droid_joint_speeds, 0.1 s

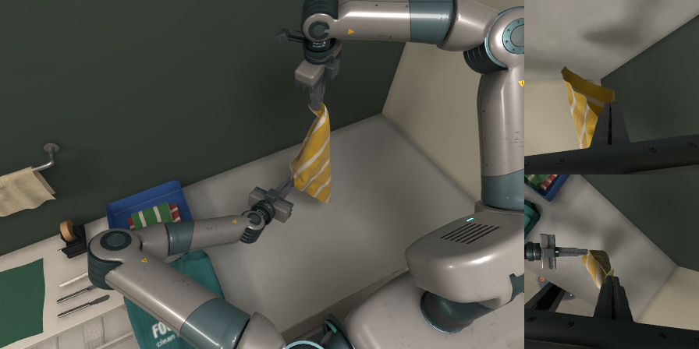R joints 139 15 -114 82 -53 94 28, 592 -84 564, 12 -16 -98, 48 -86 19, 2. L joints 97 40 -122 130 -16 -34 -76, 580 -11 269, 53 -78 -33, 83 56 1, 2. Torso joints 785. Base. Camera 47 305 1119, 56 -23 -79, -42 -91 -4

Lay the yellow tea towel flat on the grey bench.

[-0.02, 0.32, 0.05, 0.32, -0.13, -0.22, -0.13, 0.97, 0.70, -0.06, -0.36, -0.25, 0.35, 0.95, -0.04, 1.00, 0.000, 0.000, 0.000, 0.00]
